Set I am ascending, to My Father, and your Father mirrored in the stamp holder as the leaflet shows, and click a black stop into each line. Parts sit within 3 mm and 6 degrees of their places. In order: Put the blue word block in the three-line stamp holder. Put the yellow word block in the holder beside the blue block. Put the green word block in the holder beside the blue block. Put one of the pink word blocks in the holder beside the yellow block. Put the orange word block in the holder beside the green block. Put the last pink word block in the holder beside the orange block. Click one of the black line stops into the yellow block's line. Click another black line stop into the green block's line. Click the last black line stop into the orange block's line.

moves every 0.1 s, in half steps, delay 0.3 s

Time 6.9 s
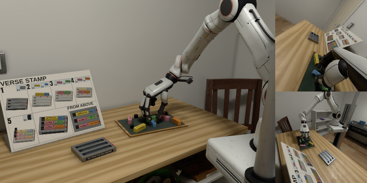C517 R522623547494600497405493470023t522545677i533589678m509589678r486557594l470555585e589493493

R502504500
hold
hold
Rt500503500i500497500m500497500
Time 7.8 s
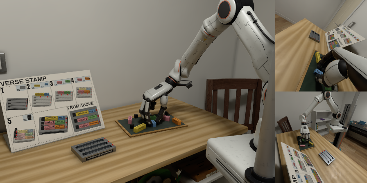C517 R522626548494600497405493470018t522547677i534586678m509586678r486557594l470555585e588495494

Rr500500496
Rt502520493i498490496m499491496r500500496l501501496
Rt502520493i498489496m499490496r500500496
Rt502521493r500501496l501501497
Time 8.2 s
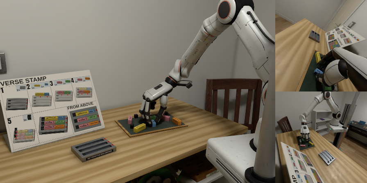C517 R522626548494600497405493470013t522550676i534585678m509585677r486557591l470556582e588495494

Rt502522492m500489495r500501496l500501497
R502496498r499501496l500501497
R502486498m499490496r499501496l500501497
R503474497l500501497
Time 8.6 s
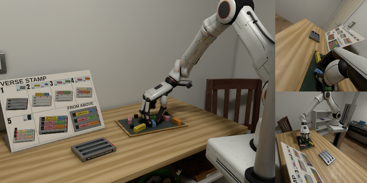C517 R522626548494600497405493470013t522551676i534584677m509584677r486557586l470557578e588495494

R504460499
R497450497500502500500r500502498l500501498
R475436487505512503500
R447426475508522507500
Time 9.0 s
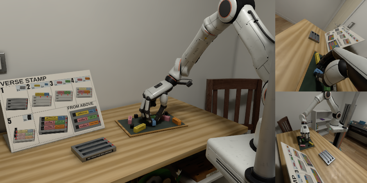C517 R522624547494600497405493470012t522551676i534584677m509584677r486558581l469558574e589493493

R427420465510532508500
R413420458510538510500
R405428451508544510500
R400440444506550509500
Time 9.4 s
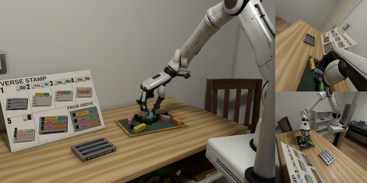C517 R516611545491600501403492478012t522551676i534584677m509584677r486560580l469559572e590485484

R400460436502554508500
R405476431500554508500
R420496436498548509500
R438510440497542507500
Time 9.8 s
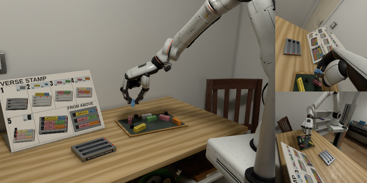C517 R495596536488599510401487511012t522551676i534584677m509584677r486560580l469559572e589475466

R447520444497538503500
R453530443497536503500
R456544440496536501500
R460552439498534502500
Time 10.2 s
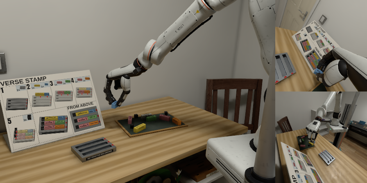C517 R477595523488598512413483546012t522551676i534584677m509584677r486560580l469559572e584474456

R467558442501530504500
R472554449501526506500
R478548458501522506500
R485536470501514504500
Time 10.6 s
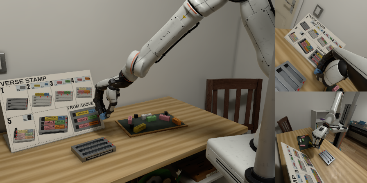C517 R467605510490599512429485569012t522551676i534584677m509584677r486560580l469559572e573478452

R492522481500508502500
R497512488500506502500
R501506494
R502502498
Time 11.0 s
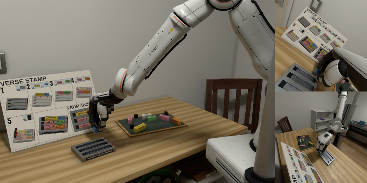C517 R462615502489598515442481580012t522551676i534584677m509584677r486560580l469559572e563484449

hold
R502498500
hold
hold
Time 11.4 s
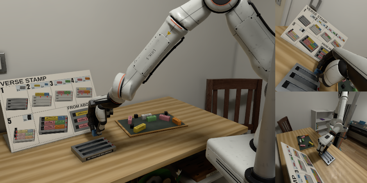C517 R461617500488598515445481581012t522551676i534584677m509584677r486560580l469559572e561485448

hold
hold
R502498502
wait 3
R507508496505500503500
R510516492509498504500
R512520489511498504500
R510518492511498506500
R511520494511500506500
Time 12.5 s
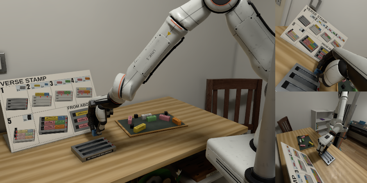C517 R461618500488598516445479581012t522551676i534584677m509584677r486560580l469559572e560485448

R507516494510500508500
R503510495508500507500
R503504497
R506500499498500498500
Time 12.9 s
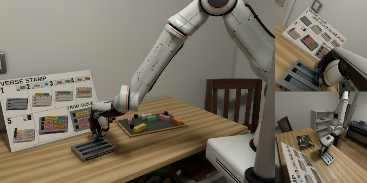C517 R463622499484596524445471578012t522551676i534584677m509584677r486560580l469559572e557487447

R508498498495500497500
R503498503488500492500
R499500506482500485500t502521493i498489496r499501499
R497500507482500485500
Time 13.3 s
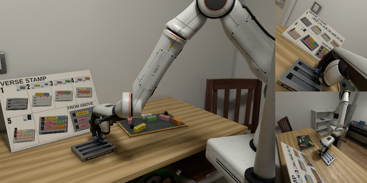C517 R464624498482595527445467577012t522551676i534584677m509584677r486560580l469559572e556488447

R499500506486500491500
R502500508488500492500
R502500508490500492500
hold
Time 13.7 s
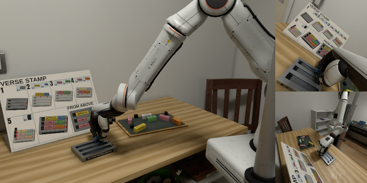C517 R464624499490598517443480580012t521551676i534584677m509585677r485561579l469559572e558487449

hold
R504496501500500500500
Rt503520493r500501500
hold
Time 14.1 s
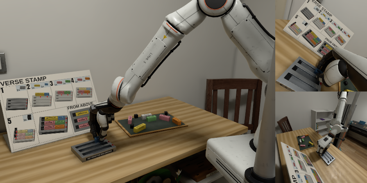C517 R464625500495599510442489581012t521551676i534584677m509585677r485561579l469559572e558488451

Rt502515496i498492498m500492497
R502498500t500505499i499497499m500497499r500500499
Rt500499500i500501500m500501500r500499500
Rm500502500
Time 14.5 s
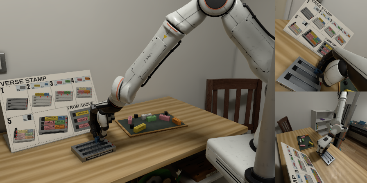C517 R464625500495599510442489581013t522551676i534584677m509585677r486561579l469559572e558487451

Rt500499500i500502500m500502500
Ri500502500m500502500
Rt500499500
Rl500500501
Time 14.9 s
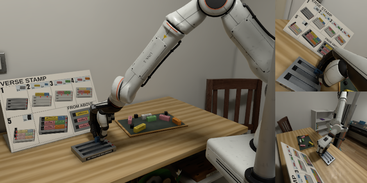C517 R464625500495599510442489581016t521548676i534585677m509586678r486560579l469559572e558487451

Rt500498500r500499502l500499502
Rt500497500r500498509l501497507
Ri500501500r500498507l502496507
R500494498l501498507
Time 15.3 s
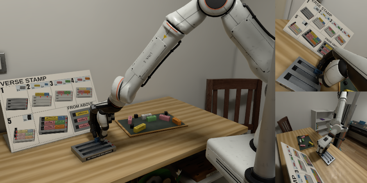C517 R464625500495599510442489581019t521547676i534587677m509588678r486560579l469559572e558488451

R500490500500500502500r500500503l501500505
R503482503498496511500r500500503l500501504
R506478507494494520500r500500503l501500503
R504480509493494516500r500500503
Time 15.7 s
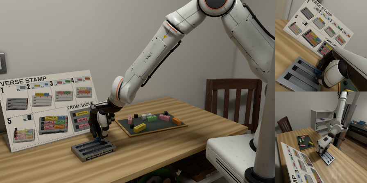C517 R464625500495599510442489581022t521545676i534588677m509588678r486558587l470555580e558487451

R497490513497496507500r500500503
R491496516
R490500519r500499502
R491500514
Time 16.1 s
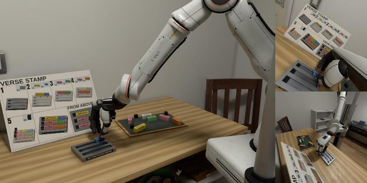C517 R463621501485599507441485579022t521545676i534588677m509588678r486558591l470555584e562485452

R495504507
R500504502
hold
hold
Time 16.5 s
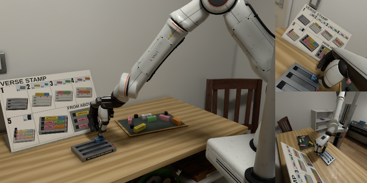C517 R461621505484599506440485579022t521545676i534588677m509588678r486557594l470555585e561486454

R502484500
R506468501
R523454511505498505500
R547448527510494508500
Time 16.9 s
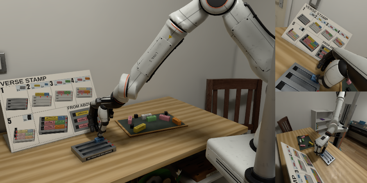C517 R460622505484599507440485579022t521545676i534588677m509588678r486557594l470555585e561487454

R564452537512492508500
R570464540511492506500
R573478543509490504500
R572488546507490503500
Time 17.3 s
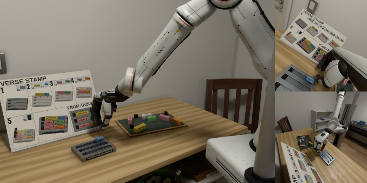C517 R465613508481598510439480577022t521545676i534588677m509588678r486557594l470555585e568481453

R572496546504490499500
R569498542500490498500
R570500540497490495500
R572502537496490491500
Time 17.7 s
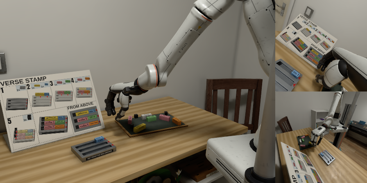C517 R480607518476596516435472570022t521545676i534588677m509588678r486557594l470555585e579475454

R569504536495494489500
R569508534493496487500
R565514533492498483500
R556518531494500483500
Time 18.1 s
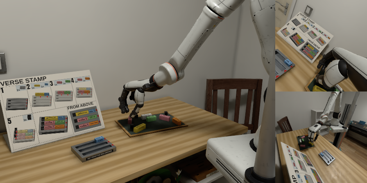C517 R497607527479597512428476565022t521545676i534588677m509588678r486557594l470555585e588473458

R544522523495500485500
R534522515497500488500
R523516511498502490500
R516510507
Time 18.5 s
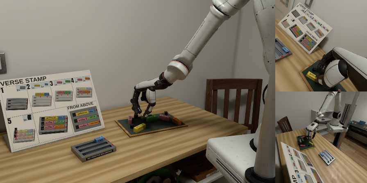C517 R509611532489599507425487565022t521545676i534588677m509588678r486557594l470555585e591473460

R509506502499500496500
hold
hold
hold
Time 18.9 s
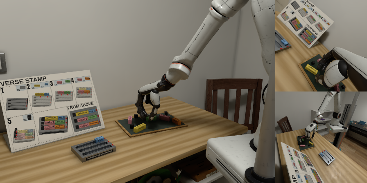C517 R515615535495600504425494566022t521545676i534588677m509588678r486557594l470555585e590474463

hold
R481508496500498502500
R459520491500496502500
R459528491
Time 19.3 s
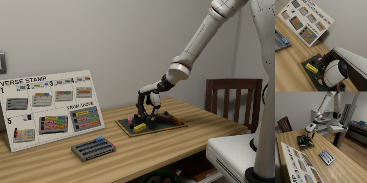C517 R515616535496600504425494566022t521545676i534588677m509588678r486557594l470555585e590474463

R470528492
R487526497
R498524498
R502516500
